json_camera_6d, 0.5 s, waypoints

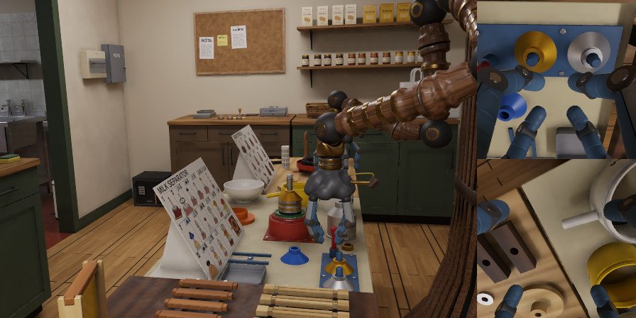R 420 33 1960, 4 98 19, -99 6 -14, 148, tips 0 -84 179, 84 0 179, 0 84 179, -83 0 179. L 240 199 1217, 3 98 19, 55 15 -82, 46, tips 0 33 179, 33 0 178, 0 -33 178, -32 1 178. Base. Camera 1337, -3 -98 -19
{"right": {"position": [0.420, 0.033, 1.960], "rotation": [0.146, 0.183, -0.972, -0.989, 0.062, -0.137], "gripper": 0.148, "thumb": [0.000, -0.084, 0.179], "index": [0.084, 0.000, 0.179], "middle": [0.000, 0.084, 0.179], "ring": [-0.083, 0.000, 0.179]}, "left": {"position": [0.240, 0.199, 1.217], "rotation": [0.833, -0.128, 0.538, 0.552, 0.145, -0.821], "gripper": 0.046, "thumb": [0.000, 0.033, 0.179], "index": [0.033, 0.000, 0.178], "middle": [0.000, -0.033, 0.178], "ring": [-0.032, 0.001, 0.178]}, "base": [0.000, 0.000, 0.000]}

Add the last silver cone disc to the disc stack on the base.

{"right": {"position": [0.420, 0.034, 1.961], "rotation": [0.146, 0.182, -0.972, -0.989, 0.062, -0.137], "gripper": 0.149, "thumb": [0.000, -0.084, 0.179], "index": [0.084, 0.000, 0.179], "middle": [0.000, 0.084, 0.179], "ring": [-0.084, 0.000, 0.179]}, "left": {"position": [0.256, 0.278, 1.167], "rotation": [0.834, -0.128, 0.537, 0.551, 0.146, -0.822], "gripper": 0.045, "thumb": [0.000, 0.033, 0.179], "index": [0.032, 0.001, 0.178], "middle": [0.000, -0.032, 0.178], "ring": [-0.032, 0.001, 0.178]}, "base": [0.000, 0.000, 0.000]}
